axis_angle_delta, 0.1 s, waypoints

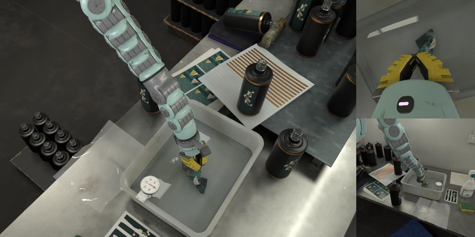R 553 241 65, 36 26 -90, 61 -79 1, 0. Camera 1008 114 1023, -55 8 -83, 13 99 0

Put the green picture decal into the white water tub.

position: 0.0 0.1 -0.4; rotation: 0.87 0.46 0.17 1.1
